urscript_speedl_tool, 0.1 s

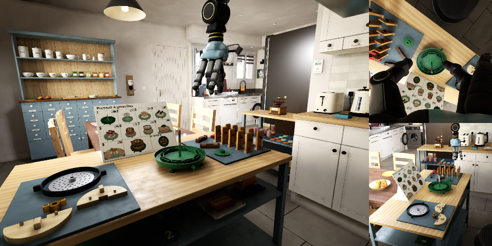R 125 11 772, 1 100 0, -49 1 -87, 74, tips 0 -57 176, 30 119 162, 0 41 178, -30 119 162. Camera 360, 0 19 98, 100 2 0

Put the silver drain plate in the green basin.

speedl(in_tool([-0.215, 0.184, -0.001, -0.01, 0.00, -0.32]), a=5)
rq_move(157)
set_thumb([0.000, 0.024, 0.000])
set_index([0.000, 0.000, 0.000])
set_middle([0.000, 0.000, 0.000])
set_ring([0.000, 0.000, 0.000])
